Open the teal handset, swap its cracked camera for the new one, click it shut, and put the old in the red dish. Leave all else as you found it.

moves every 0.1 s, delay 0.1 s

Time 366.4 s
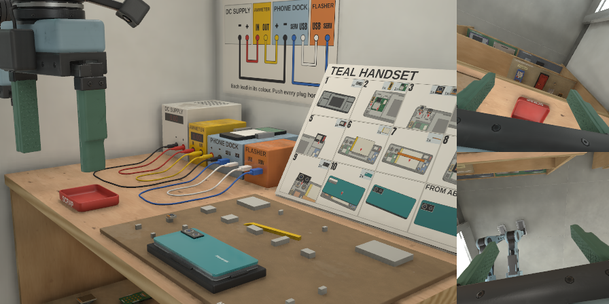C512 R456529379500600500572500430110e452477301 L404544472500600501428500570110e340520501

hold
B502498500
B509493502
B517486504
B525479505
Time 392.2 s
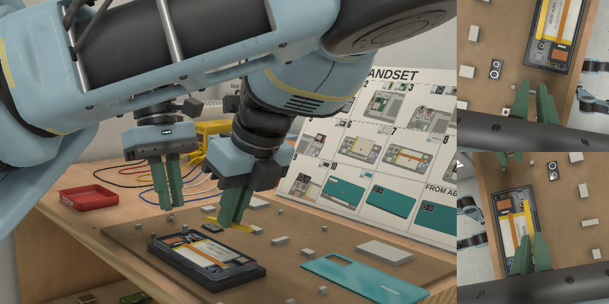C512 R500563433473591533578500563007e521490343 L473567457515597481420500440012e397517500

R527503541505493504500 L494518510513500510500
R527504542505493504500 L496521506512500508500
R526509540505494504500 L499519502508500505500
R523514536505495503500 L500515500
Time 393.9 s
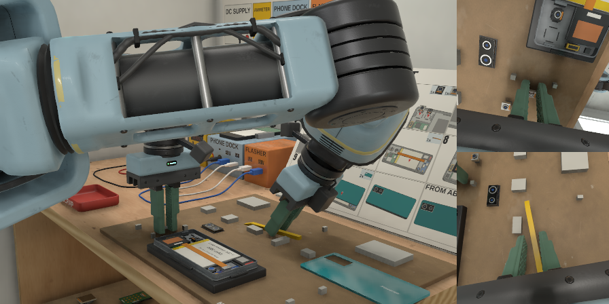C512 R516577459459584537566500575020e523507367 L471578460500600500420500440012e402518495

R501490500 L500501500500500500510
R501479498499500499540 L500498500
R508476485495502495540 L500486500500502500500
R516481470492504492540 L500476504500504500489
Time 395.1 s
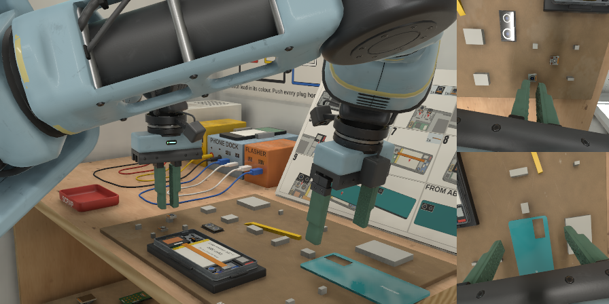C512 R538566423492599511578500563092e521490345 L471572474500600500410500457011e398515499

R516499471492503494500
R512500478494503496500
R506500488496501498500
hold
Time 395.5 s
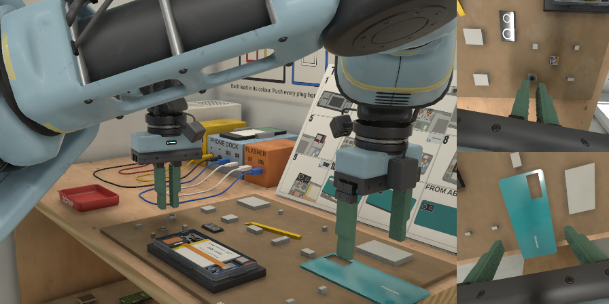C512 R544566411499600501581500559092e520489341 L471572474500600500410500457011e398515499

hold
hold
L502502498
L504504496
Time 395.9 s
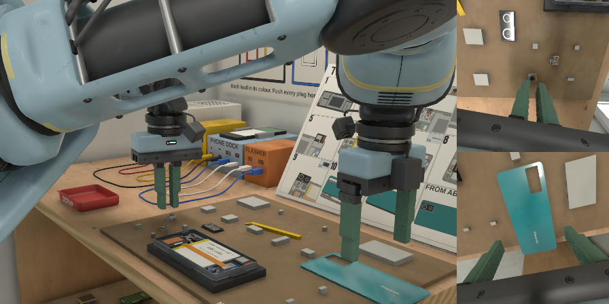C512 R544566411500600500580500560092e520489341 L471572474500600500410500457011e398515499

L504506496
L502506497
L501506499
L501506500
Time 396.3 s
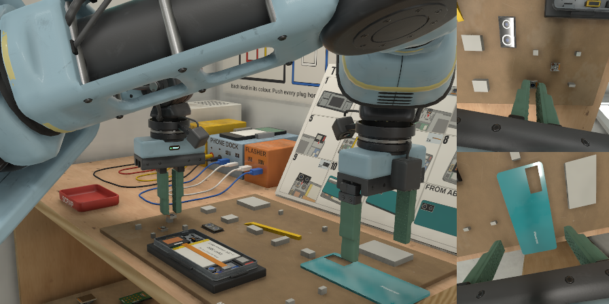C512 R544566411500600500580500560092e520489341 L472575473500600500410500457011e399517498

L500504500
hold
hold
L500502500
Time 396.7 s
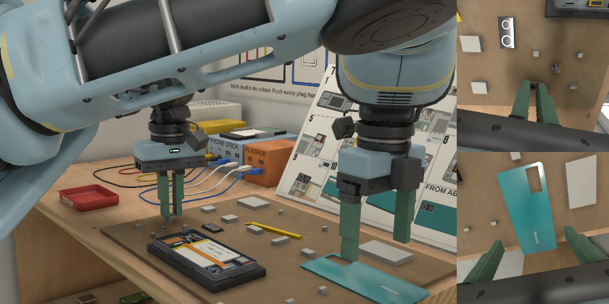C512 R544566411500600500580500560092e520489341 L472575473500600500410500457011e399517498

L500501500500500500497
hold
L500501500
hold
L500499500
L501492498
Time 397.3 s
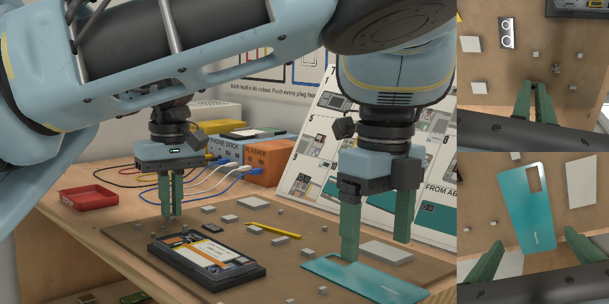C512 R544566411500600500580500560092e520489341 L472575472500600500410500457009e399517498

L502485493
L507484480
L511489468
L513494461
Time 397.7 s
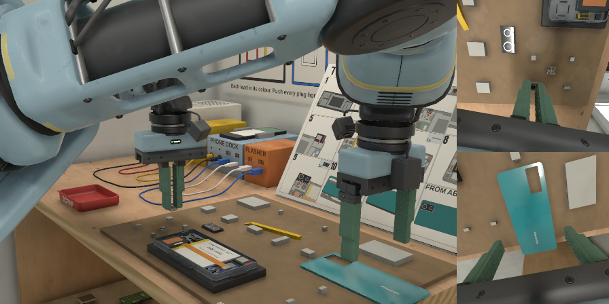C512 R544566411500600500580500560092e520489341 L474570466500600500410500457009e404514494

L513498461
L512500462
L511501466
L508506476
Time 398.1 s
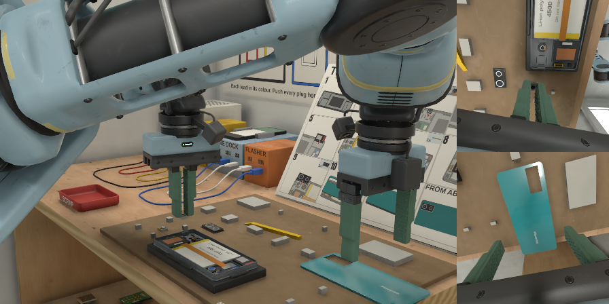C512 R544566411500600500580500560092e520489341 L480569450500600501410500457009e413514484

L504509488
L501507496
hold
L500501500
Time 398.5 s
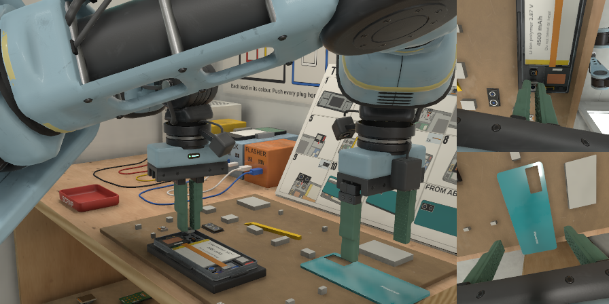C512 R544566411500600500580500560092e520489341 L482572445500600500410500457009e414515482

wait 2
L500501500
L500502500
L500503500
L500503500
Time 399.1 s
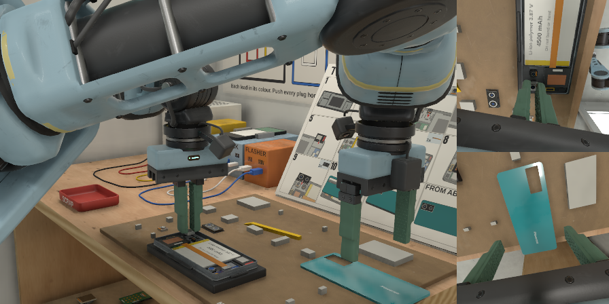C512 R544566411500600500580500560092e520489341 L482572445500600500410500457009e414516482

hold
hold
hold
L500500500499500500504
hold
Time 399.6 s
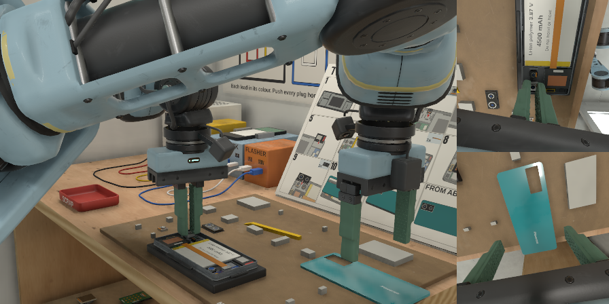C512 R544566411500600500580500560092e520489341 L482573445500600500410500457009e414516482

L500501500500500500500
hold
L500500500500497500500e500496500
L501499500500492500500
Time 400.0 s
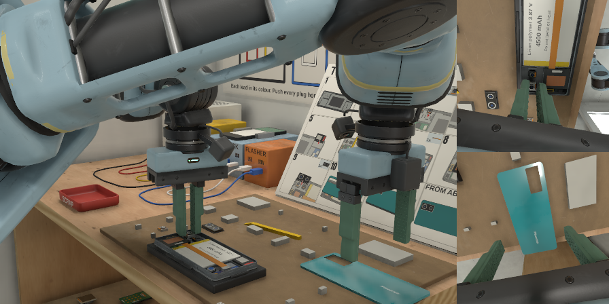C512 R544566411500600500580500560092e520489341 L482573445500600500410500456013e414515482

L501498500500488500500
L500498499500487500500
L500498499500490500500
hold
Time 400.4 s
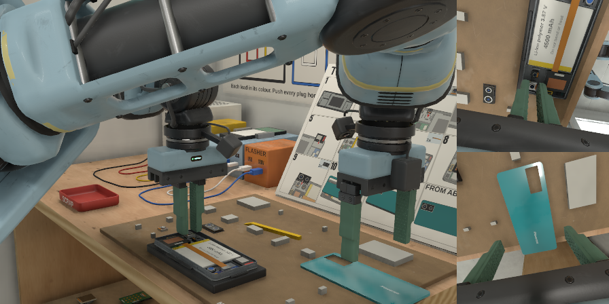C512 R544566411500600500580500560092e520489341 L482572445500600500419500441013e414515482

hold
hold
L500500500500500500487
hold
hold
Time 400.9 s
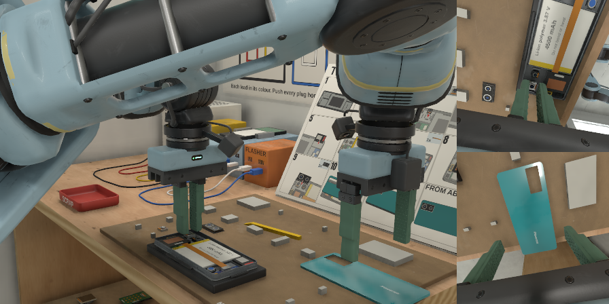C512 R544566411500600500580500560092e520489341 L482572445500600500420500440003e414514482

hold
L500502500
L501504500
L501505500
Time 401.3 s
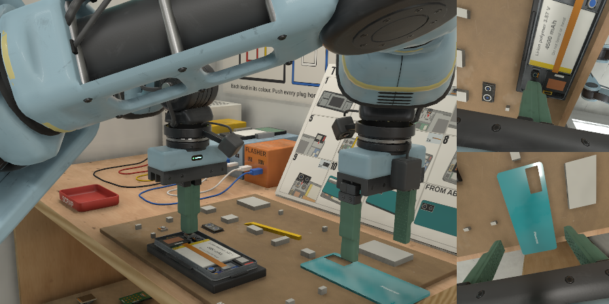C512 R544566411500600500580500560092e520489341 L482573445500600500420500440000e414515482

L501506500
L500506500
hold
hold
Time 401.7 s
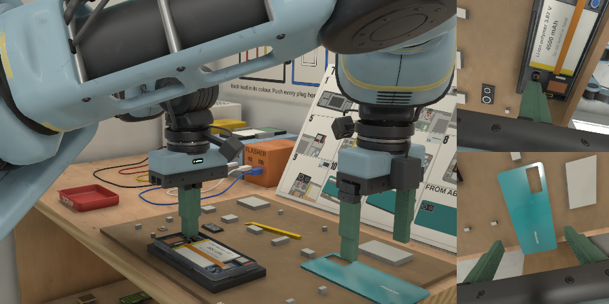C512 R544566411500600500580500560092e520489341 L482573445501600500420500440000e414515482

L502496503
L504489509500500500530
L509487522500500500500
L513492533
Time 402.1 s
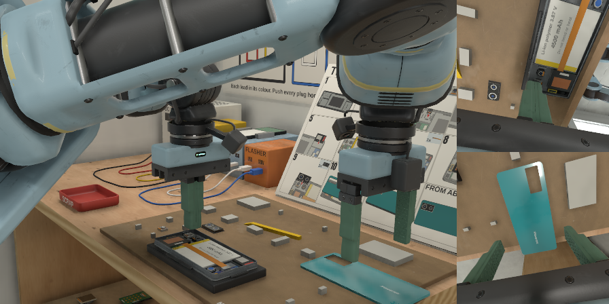C512 R544566411500600500580500560092e520489341 L484570449500600500420500440013e414514482

L514499536
L513505532
L509510521
L504513510
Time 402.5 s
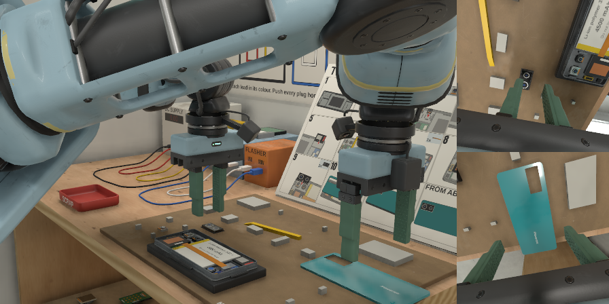C512 R544566411500600500580500560092e520489341 L489571462500600500420500440030e415515482

L501509503
L501503501
hold
hold
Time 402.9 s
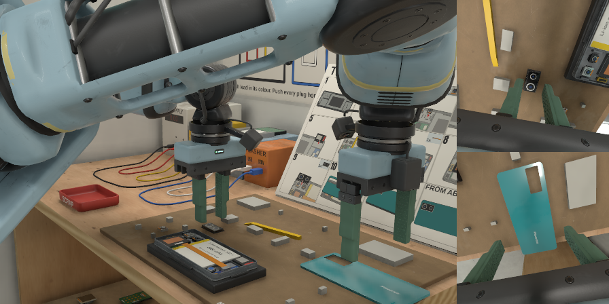C512 R544566411500600500580500560092e520489341 L490574463500600500420500440030e415516481

L501504500500500500503
L502509501500501500500
L501510502500501500496
L500507501
L500504500
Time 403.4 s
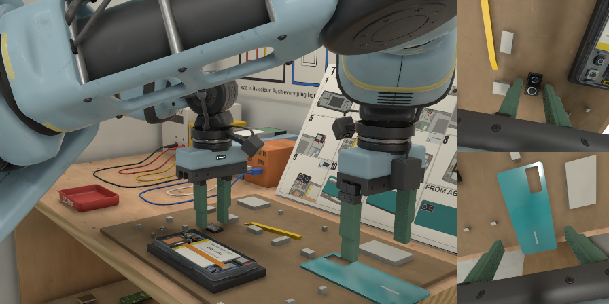C512 R544566411500600500580500560092e520489341 L490577464500600500419500441029e415518481

hold
hold
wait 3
L500500500500500500484
hold
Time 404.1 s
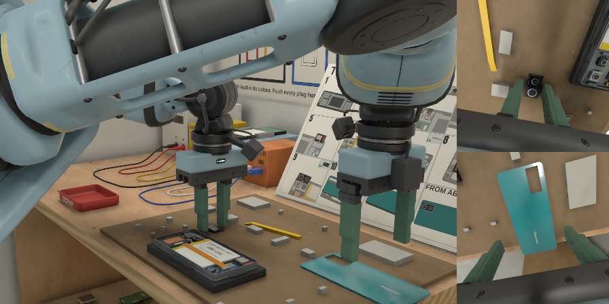C512 R544566411500600500580500560092e520489341 L490578464500600500419500441029e415518481

hold
hold
L500496500
L499488500500500500494
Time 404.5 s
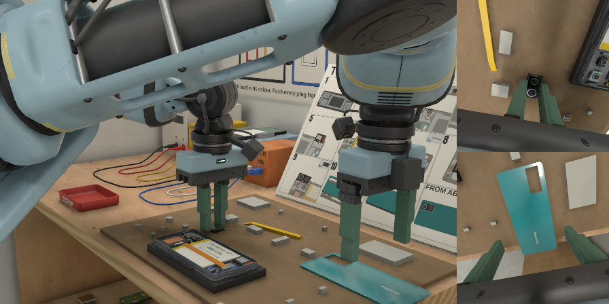C512 R544566411500600500580500560092e520489341 L490576464500600500419500441018e415518481

L497482494
L495479485
R498503503 L492481476500499500500
R494510508 L489489469
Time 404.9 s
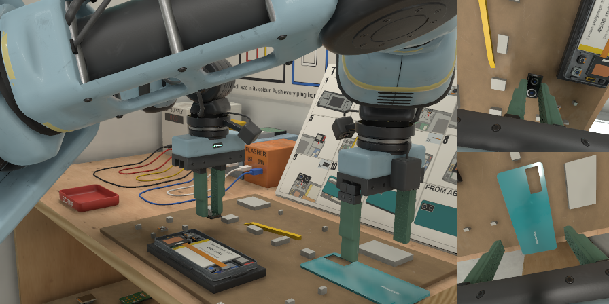C512 R544567411500600500580500560092e521489341 L488569458500600500419500441018e415513481

R492514512 L488497467
R492513512 L489501470
R495509508 L492504476
R498504503 L495509486
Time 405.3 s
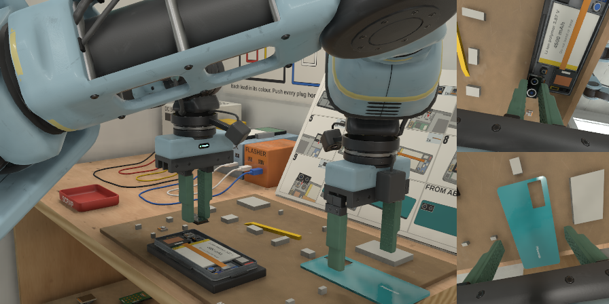C512 R541572416500600500580500560092e521490346 L484569444500600500420500441018e415513481

L498509494
R500500500 L499505499
hold
hold
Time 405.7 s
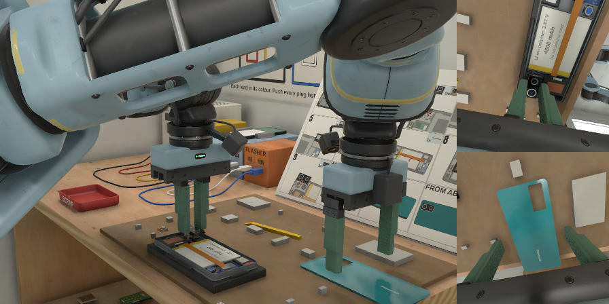C512 R541572416500600500580500560092e521490346 L483571443500600500420500440018e415514480

hold
R501508499500500500496 L500502500
R502515499 L501504500
R502516499 L501505500
R501513499 L500504500
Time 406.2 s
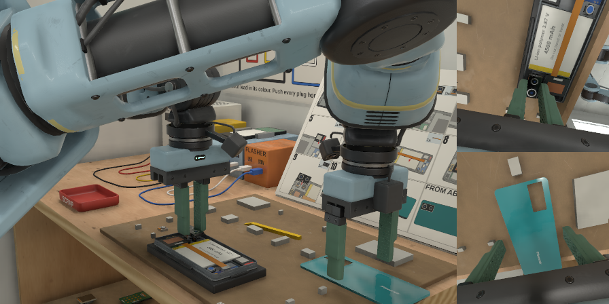C512 R541576416500600500580500560088e522492347 L483572443500600500420500441018e415515480

R500507500 L500503500
L500504500
hold
hold
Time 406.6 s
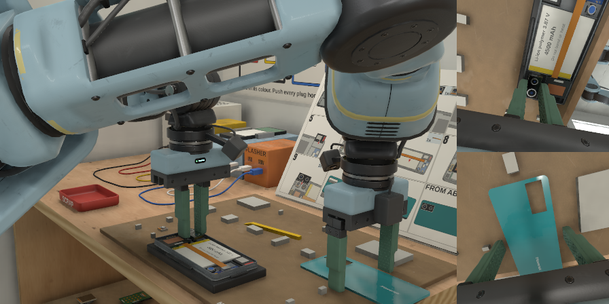C512 R541578416501600500580499560088e522492348 L483573443500600500420500440018e415515480

R499501500
R499500500
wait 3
R501499500
R501498500
hold
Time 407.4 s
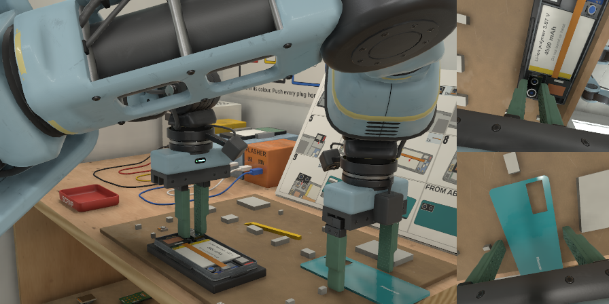C512 R541578415500600500580500560088e522492348 L483573443500600500420500440018e415515480

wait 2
R500499500
hold
R500502500
R500505500
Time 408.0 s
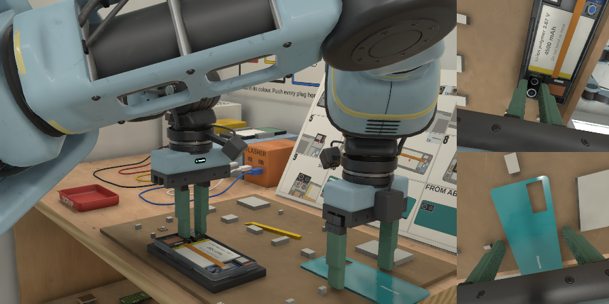C512 R541577415500600500580500560088e522492347 L483573443500600500420500440018e415515480

R500505500
hold
hold
R500501500 L500502501500500500515
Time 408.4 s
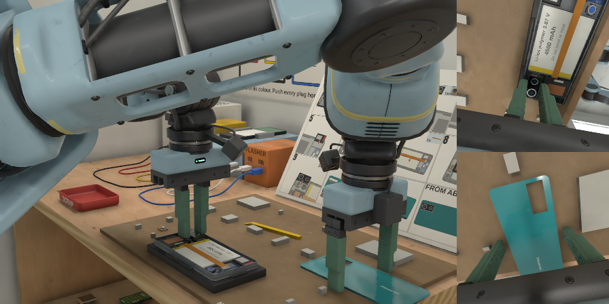C512 R541578415500600500580500560088e522492348 L483573443500600500420500440018e415515480

R500501500500500500478 L500500501500500500507
hold
hold
hold
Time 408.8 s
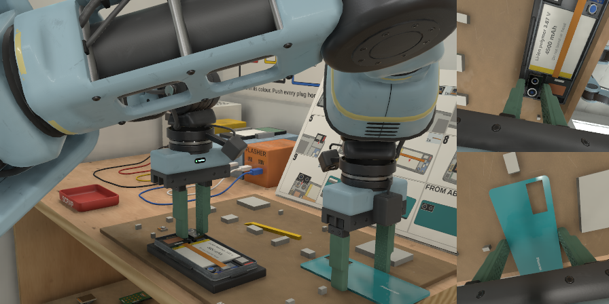C512 R541578415501600500580499560073e522492347 L483573444500600500420500440025e415515480

R500499500 L500499500499500500505
R498491501 L500493500497500498500
R493482503500500501490 L499487502494500496500
R479479506 L496485503490500493500
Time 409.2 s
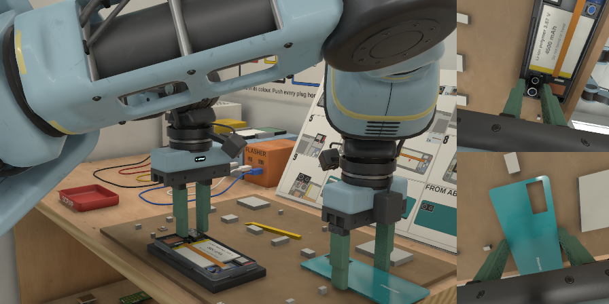C512 R541576416500600500580500560073e521490347 L483571444502600497420500440025e413515483

R465482509 L495487505487500490500
R457488511 L494490506486500490500
R454494512e497491510 L494490507485500490500
R454498512e497492514 L493491508485500490500
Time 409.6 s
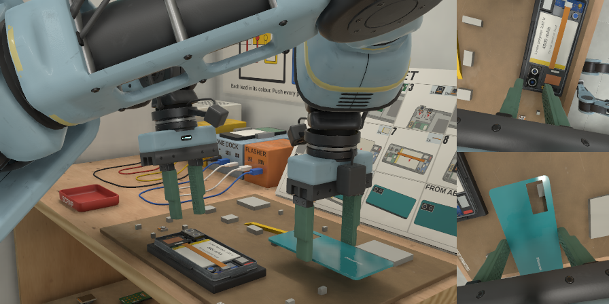C512 R522569420500600500580500560073e520485349 L481565446518595475420500441030e402519495

R454499513500500500500e496490519 L493492509485499489500
R454500513e496491521 L492493508485499489500
R453500512e497496522 L492494508487500490500
R457501511e501505519 L495497505492500494500
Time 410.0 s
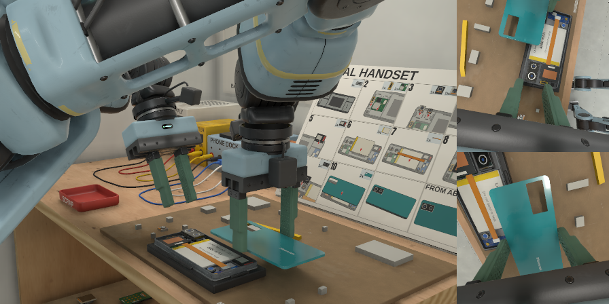C512 R504569425501600500580499559073e518482357 L477562449532585458420500440030e389528504

R462501510e503512518 L499499502
R474506508e504515515
R484509506e504516512
R493506504e503511506
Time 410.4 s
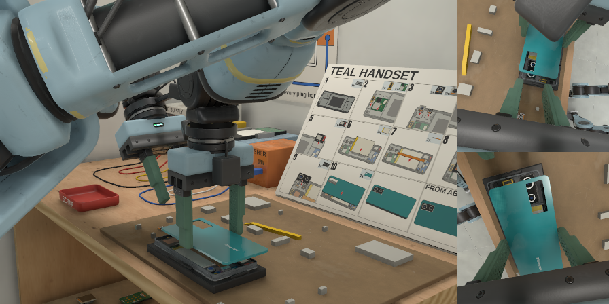C512 R490571429500600500580500560073e519487364 L477561450535582454420501440030e387529505

R498502501
hold
hold
R499502499500501500500
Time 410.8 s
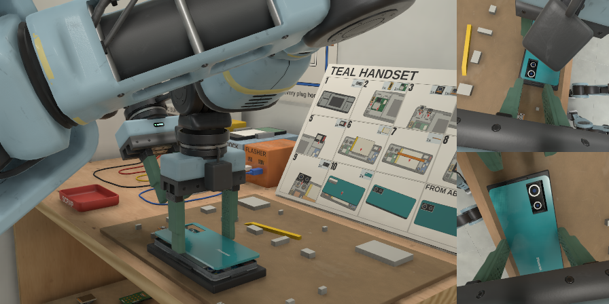C512 R489572429500600500580500560073e520488364 L477561450535582454420501440030e387529505

R499505499
R499505499
R499504499
R500503499
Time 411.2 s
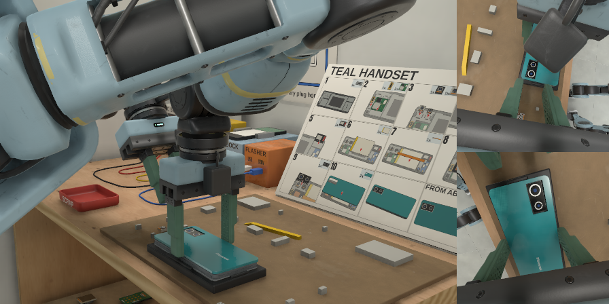C512 R488573429500600500581500559073e520489365 L477561450535582454420501440030e387529505

R500503500
hold
hold
hold
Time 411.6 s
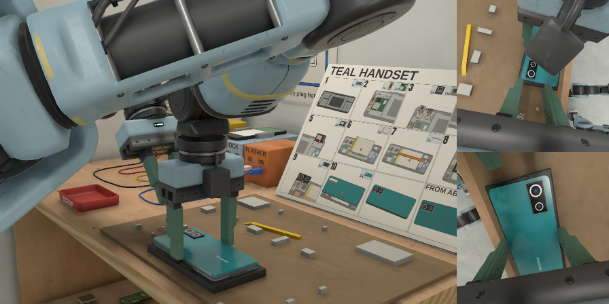C512 R488574429500600500581499559073e520489365 L477561450535582454420501440030e387529505

R500501499500500500514
R500500499500500500509
R500500500
R500499500
R500496500
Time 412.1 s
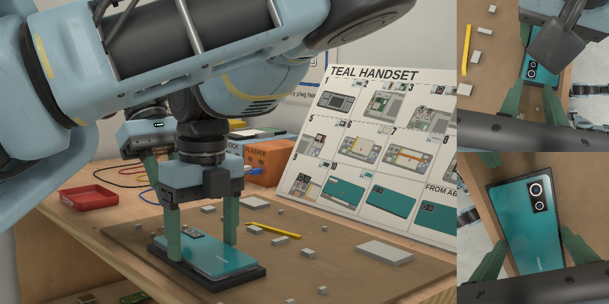C512 R488574429501600500581499559082e520489365 L477561450535582454420501440030e387529505

R500492500
R500494500
hold
hold
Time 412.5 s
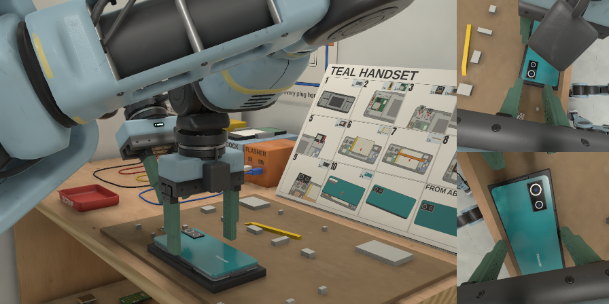C512 R488572429500600500581499559082e520488364 L477561450535582454420501440030e387529505

R500500500500500500466
hold
hold
hold
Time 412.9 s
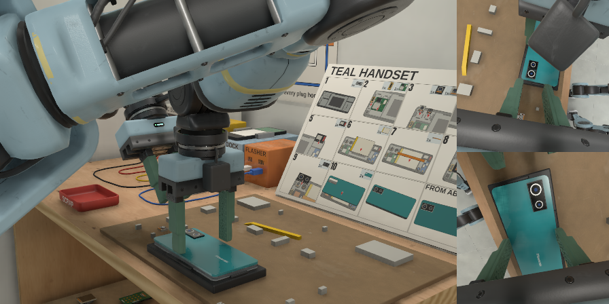C512 R488572429500600500581499559052e520488364 L477561450535582454420501440030e387529505

hold
hold
R500502500
R500505500
R500507500
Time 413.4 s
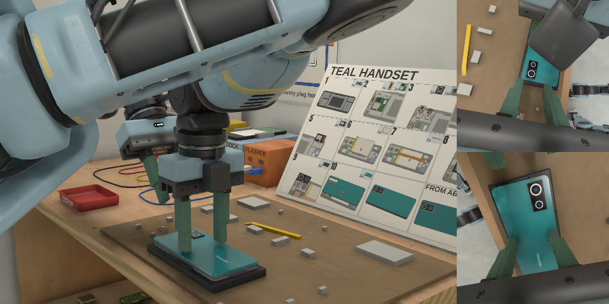C512 R488573429500600500581499559048e520488365 L477561450535582454420501440030e387529505

R500507500
R500507500
R500507500499500501500
hold
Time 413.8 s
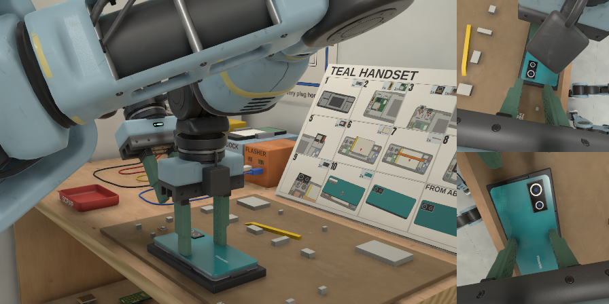C512 R488573429501600501581499559048e520488365 L477561450535582454420501440030e387529505

hold
R501498500 L497504506505500504500
R501489499500500500532 L494509511511501508494
R502478498 L492510513513501510500
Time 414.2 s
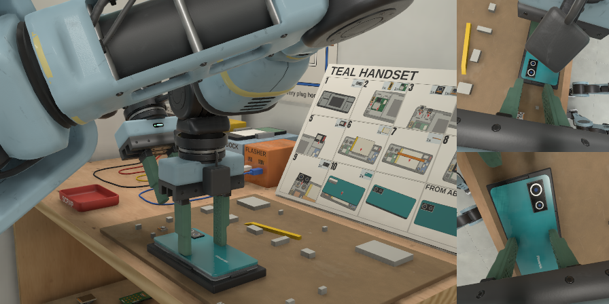C512 R489571429500600500581500559055e519487364 L475563453530587461420500440030e389526504

R504473495 L491509513513500510500
R505473493 L491509514514500510500
R506475493e499494484 L492510515514500510500
R506479493e500498486 L492510514513500510500
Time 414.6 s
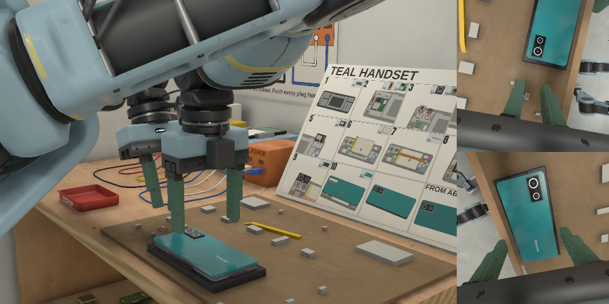C512 R490561426500600500581499559080e519483357 L472567458517596477420500440024e393520502

R506484494 L492510514513500510500
R503492497 L492510513513500509500
R501498499 L493508511512500508500
L496505507507500505500
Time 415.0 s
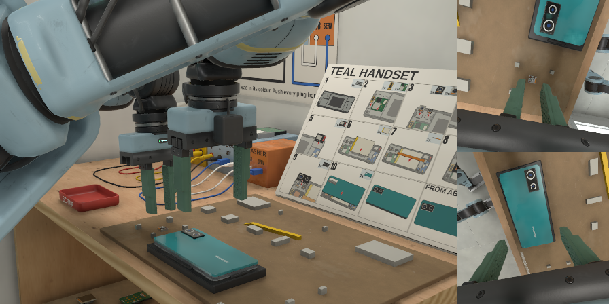C512 R492555424500600500581500559080e519483354 L468571464503600496420500440024e398516499

hold
hold
hold
L503507496
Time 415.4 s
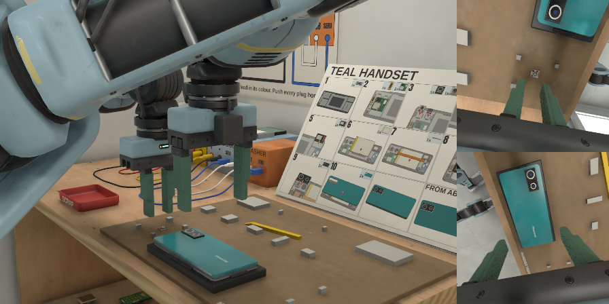C512 R492555424500600500581500559080e519483354 L468572465500600500420500440024e398516499

L505514493
L504516494
L501514498e501503499
L500508500
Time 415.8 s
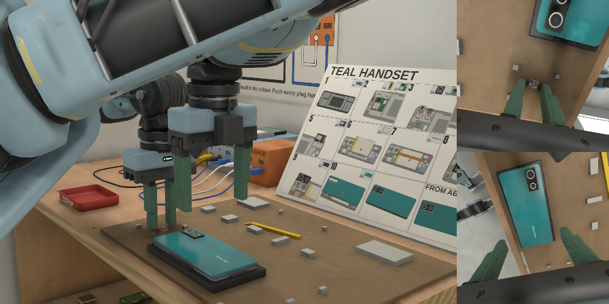C512 R492555424500600500581500559080e519483354 L469578463500600500420500440024e400518497

hold
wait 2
L500502500500500500485
hold
hold
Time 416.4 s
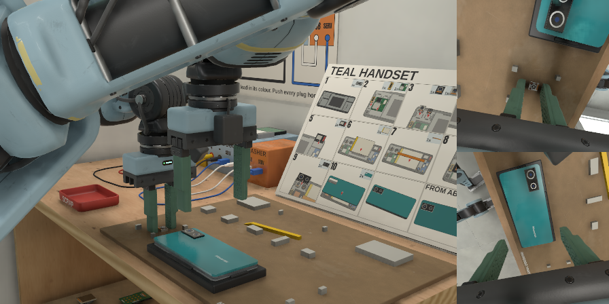C512 R492555424500600500581500559080e519483354 L469578463500600500420500440012e400518497

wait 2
L499502500500500500496
L499496501
L498487502
L491479510
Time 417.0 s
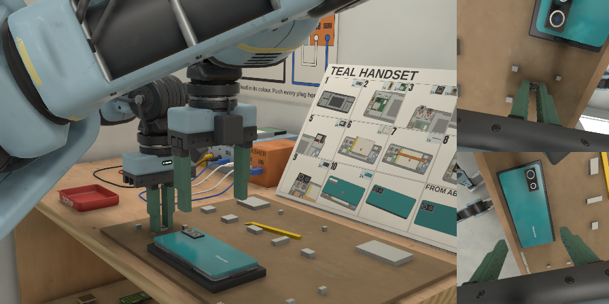C512 R492555424500600500581500559080e519483354 L469577463500600500420500440012e400517498

L479478523
L471483533
L467492538
L465497540
